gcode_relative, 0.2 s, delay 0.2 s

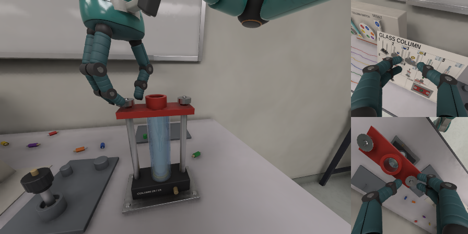R 399 -143 1017, 1 0 -100, -26 97 0, 31, tips 0 -25 146, 12 24 147, -12 23 147. L 588 285 1102, 83 -15 -53, -18 -98 0, 31, tips 0 25 145, 12 -24 147, -12 -23 146. Base. Head -42 21. Camera 177 -62 1057, 70 -62 -36, -67 -75 0

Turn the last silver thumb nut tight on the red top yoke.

T1 G91 G1 X0.8 Y0.4 Z-3.6 A-0.2 B-0.3 C25.4 S31.7
T2 G91 G1 X0.0 Y0.0 Z0.0 A0.0 B0.0 C0.0 S31.3
